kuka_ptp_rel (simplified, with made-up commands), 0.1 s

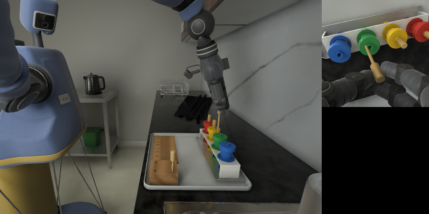R joints 138 52 -121 112 -69 13 80, 781 -319 1079, 38 11 -92, 30 92 24, 2, tips 0 -12 177, 15 16 179, -15 8 176. Torso joints 530. Base. Camera 525 -839 1219, 9 96 -26, 100 -9 1

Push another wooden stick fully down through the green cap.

GRIP(0.0)
